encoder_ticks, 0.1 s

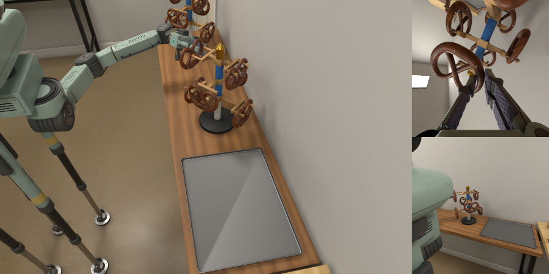R joints -83 80 75 77 8 70 -122, 759 221 275, 46 -88 15, 85 38 -37, 18. Torso joints 603. Base. Camera 599 -762 871, 12 66 -74, 98 -19 0
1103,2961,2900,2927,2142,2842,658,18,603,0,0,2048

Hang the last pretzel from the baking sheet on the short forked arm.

1111,2957,2899,2920,2137,2834,654,14,603,0,0,2048
